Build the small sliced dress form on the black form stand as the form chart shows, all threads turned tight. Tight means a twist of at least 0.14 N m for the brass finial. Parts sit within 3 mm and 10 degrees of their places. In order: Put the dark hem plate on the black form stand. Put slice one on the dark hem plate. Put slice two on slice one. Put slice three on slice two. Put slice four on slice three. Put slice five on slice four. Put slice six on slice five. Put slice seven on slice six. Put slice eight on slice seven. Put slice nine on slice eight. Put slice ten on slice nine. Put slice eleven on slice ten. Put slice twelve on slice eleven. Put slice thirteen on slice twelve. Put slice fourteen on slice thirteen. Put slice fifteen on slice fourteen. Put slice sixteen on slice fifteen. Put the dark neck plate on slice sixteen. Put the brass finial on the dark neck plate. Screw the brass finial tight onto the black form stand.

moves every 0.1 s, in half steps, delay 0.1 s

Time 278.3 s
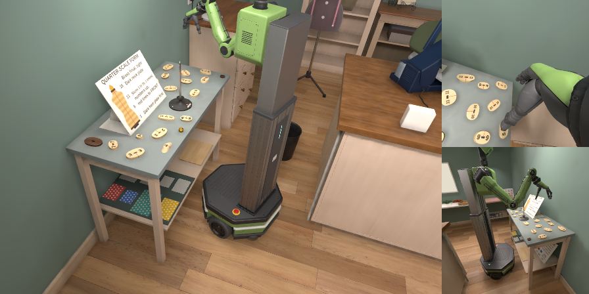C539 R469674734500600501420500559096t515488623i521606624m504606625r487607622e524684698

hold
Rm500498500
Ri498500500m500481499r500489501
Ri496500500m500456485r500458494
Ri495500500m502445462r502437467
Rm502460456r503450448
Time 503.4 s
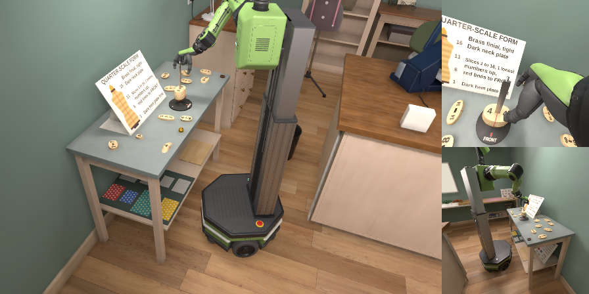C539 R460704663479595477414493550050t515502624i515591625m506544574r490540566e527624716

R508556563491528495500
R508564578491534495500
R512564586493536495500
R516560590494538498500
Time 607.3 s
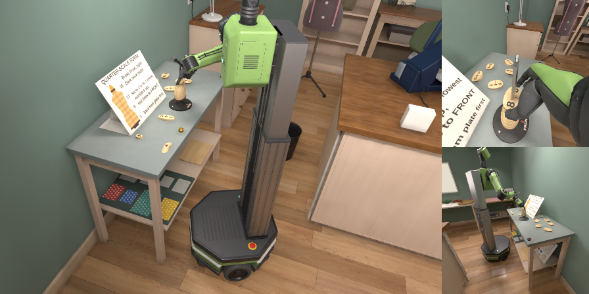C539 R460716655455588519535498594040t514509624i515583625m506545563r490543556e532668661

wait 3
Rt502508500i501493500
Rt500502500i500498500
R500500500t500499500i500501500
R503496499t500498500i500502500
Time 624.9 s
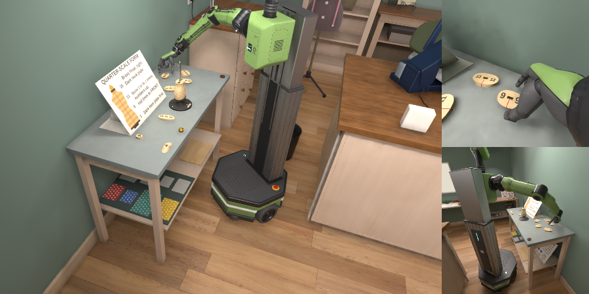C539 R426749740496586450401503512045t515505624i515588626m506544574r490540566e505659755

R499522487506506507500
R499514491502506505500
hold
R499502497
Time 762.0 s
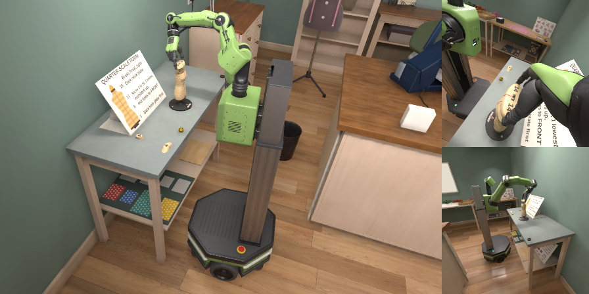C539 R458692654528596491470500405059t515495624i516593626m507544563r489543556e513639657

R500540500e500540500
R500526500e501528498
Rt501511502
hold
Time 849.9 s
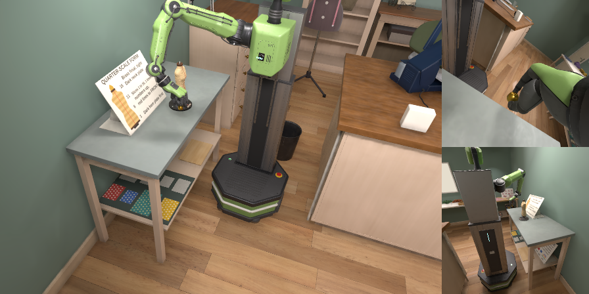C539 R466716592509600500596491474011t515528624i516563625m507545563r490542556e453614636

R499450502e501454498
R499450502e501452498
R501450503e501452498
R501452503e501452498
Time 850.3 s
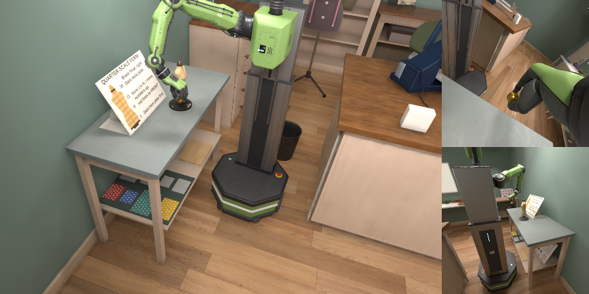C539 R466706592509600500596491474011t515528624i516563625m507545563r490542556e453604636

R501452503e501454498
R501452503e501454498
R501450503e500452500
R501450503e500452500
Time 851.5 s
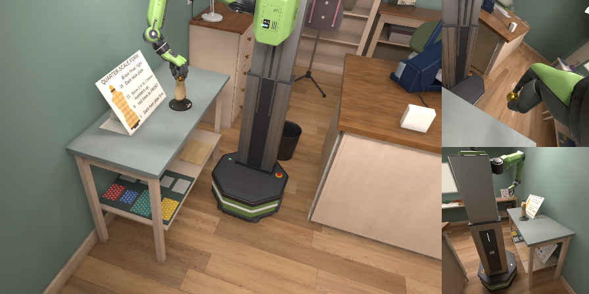C539 R466677592508600500596492474011t516528624i516563625m507545562r489543555e453575636

R500484500e501484498
hold
hold
hold
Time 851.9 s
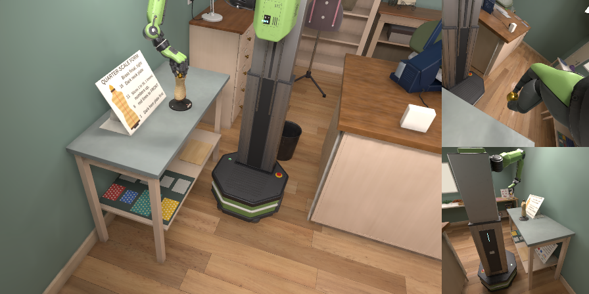C539 R466675592508600500596492474011t516528624i516563625m507545562r489543555e453573636

B500500497
B500500487
B500500471
B500500455
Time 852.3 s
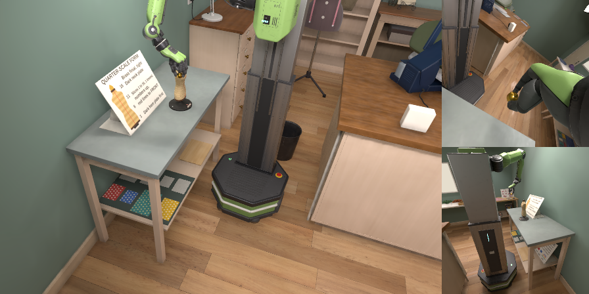C539 R464675596508600500595492470011t516528624i516563625m507545562r489543555e453573640

B500500442
R499500504 B500500433
B500500427
B500500423
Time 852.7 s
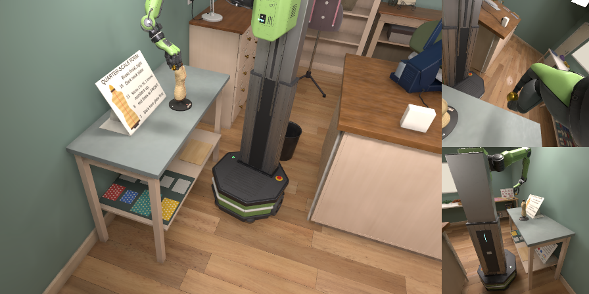C539 R455675618508600498588492453011t516528624i516563625m507545562r489543555e452573664

B500500424
B500500427
B500500435
R501498498 B500500445
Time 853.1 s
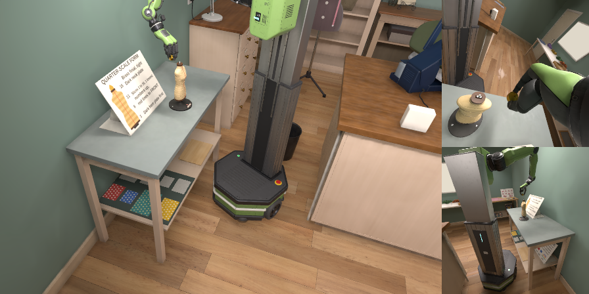C539 R450675645507600496576492436011t516528624i516563625m507545562r489543555e457573690

B500500457
B500500472
B500500487
R501498496t500511497
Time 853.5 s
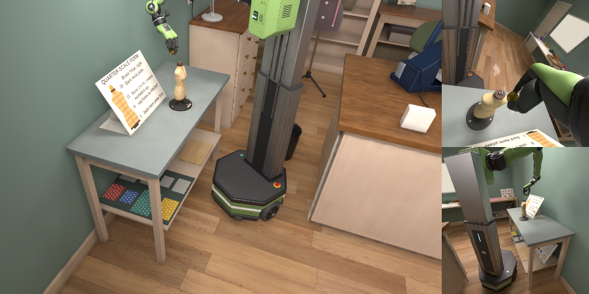C539 R450675656507600496570492429011t516528624i516563625m507545562r489543555e460573700

hold
hold
hold
hold
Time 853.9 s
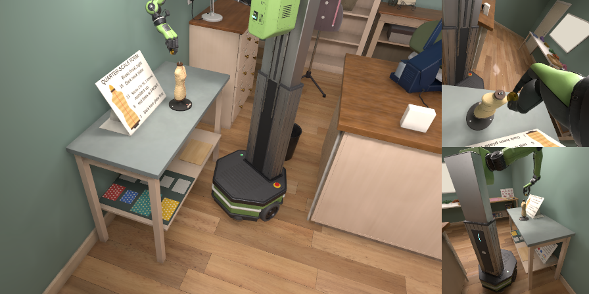C539 R450675656507600496570492429011t516528624i516563625m507545562r489543555e460573700

R510504497500494500500
R521512495500488500500
R532520495499482502500
R534522494499478502500
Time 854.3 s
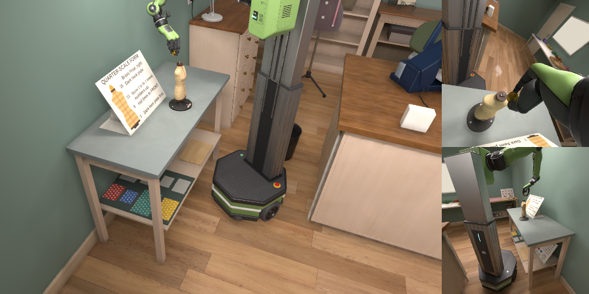C539 R453677655507600496575492435011t516528624i516563625m507545562r489543555e460573698

R532520495499480502500
R525516497500486500500
R515508499500492500500
hold
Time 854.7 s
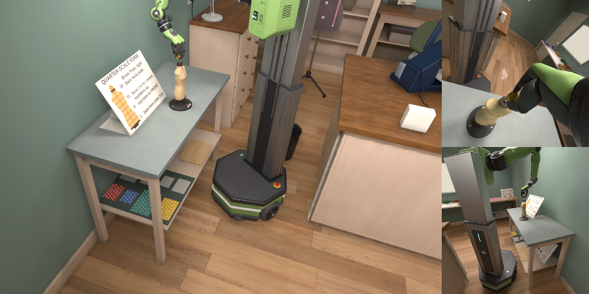C539 R458681655507600497582493444011t516528624i516563625m507545562r489543555e459573693

hold
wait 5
R500502500
R500506500501500503500
R500510500500500504500
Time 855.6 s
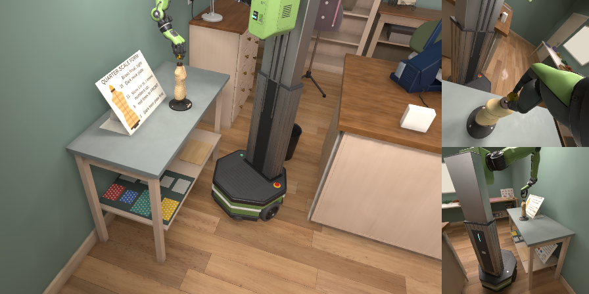C539 R458681655506600497582493444011t516528624i516563625m507545562r489543555e458574693

R501512498500500504500
R501512498500500504500
R501510498500500504500
R503508499500500504500
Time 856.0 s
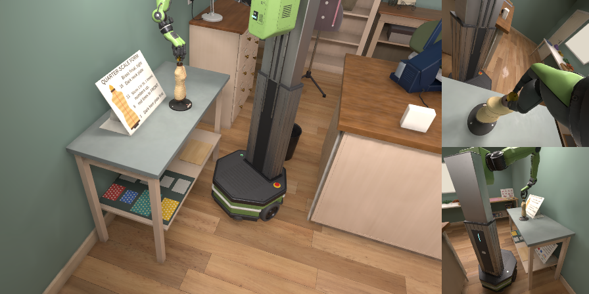C539 R458684655503600497583496444011t516528624i516563625m507545562r489543555e458574693

R503508499
R502508501501500503500
R500510500501500503500
R500510500500500504500
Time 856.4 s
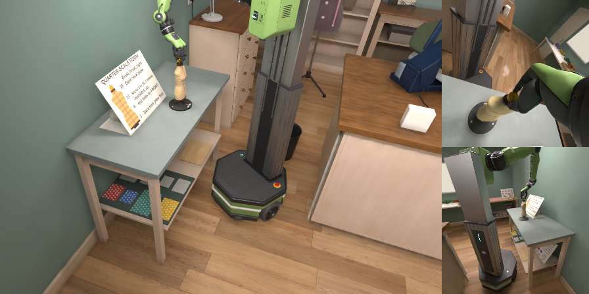C539 R459685655500600498583498444011t515528624i516563626m507545562r489543555e458575692

hold
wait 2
Rt501509498i501491498m500500501r500500501
Rt500498500i500502500m500500502r500499502
Rt499495500i501505500m500500503
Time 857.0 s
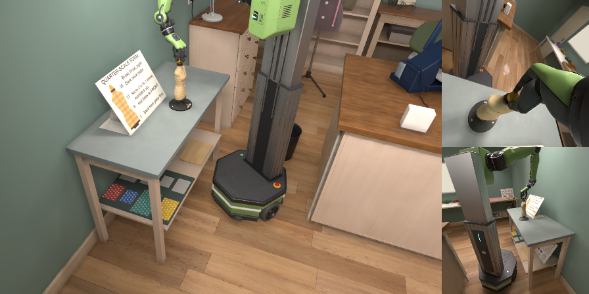C539 R459686655499600498583499444011t515529624i515564626m507545563r489543556e458575692

Rt495496500i505503500r500499502
Rt489500500i511499500m500500502r500500502
Rt486506500i514494500m500500502r500500502
Rt488508500i511493500
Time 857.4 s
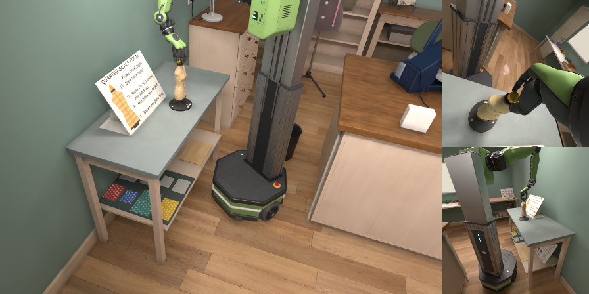C539 R458686655499600498583499444015t507525624i524567626m507545566r489542559e458575692

Rt496509500i503492499m500500502r500500501
Rt505511499i496490498r500500501
Rt510512499i493487497
Rt511507499i494491497
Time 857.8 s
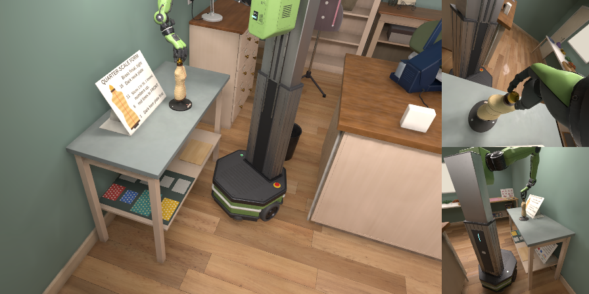C539 R458686655499600498583499444001t501535624i529558625m507545568r489542560e458575692

Rt511507499r500500501
Rt511507499
Rt511508498i494491496m500500501
Rt511509497i493491496
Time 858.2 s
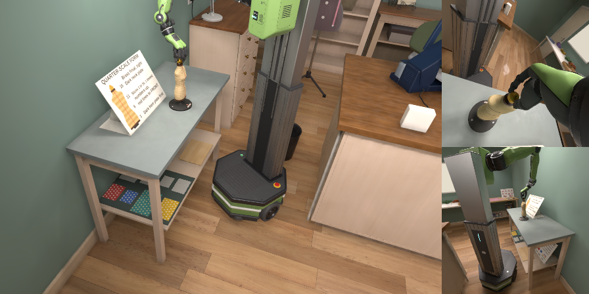C539 R458686655499600498583499444004t504533624i527559626m507545568r489542561e458575692

Rt512509497i493490496
Rt512511497i494489496
Rt511512496i495488496
Rt510513496
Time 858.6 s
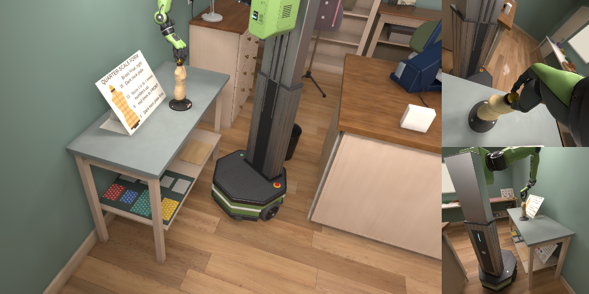C539 R459686655499600498583499444010t511529625i518564626m507545569r489542561e458575692

Rt504499500i498500500
Rt502497500i500503500
Rt501495500i500504500
Rt497496499i502502499
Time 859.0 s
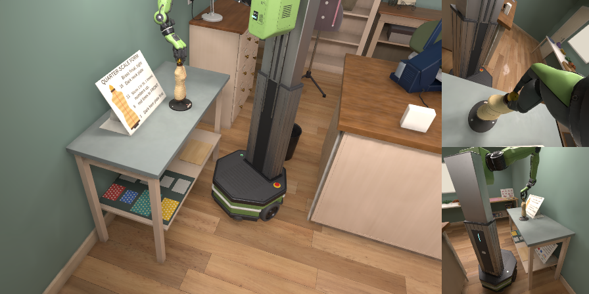C539 R458686655499600498583499444014t516527625i515567626m507545569r489542561e458575692

Rt491499499i508500499
Rt485504500i513496500
Rt485508500i514493500
Rt492509500i508492500
